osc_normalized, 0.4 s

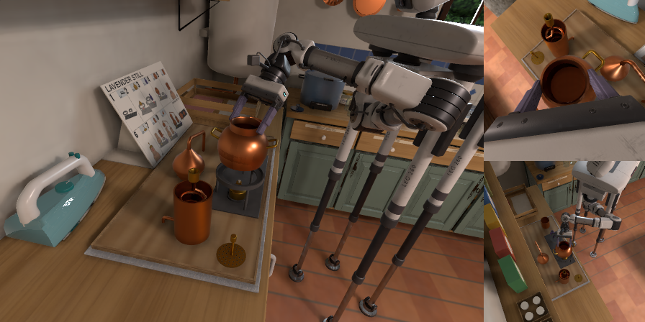R 710 18 250, 55 27 -79, 44 -90 0, 83. Base. Camera 1006 590 524, -39 -76 -52, -91 39 11

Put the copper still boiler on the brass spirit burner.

[-0.001, 0.028, -0.107, -0.010, -0.001, 0.017, -0.33, 0.000, 0.000, 0.000]
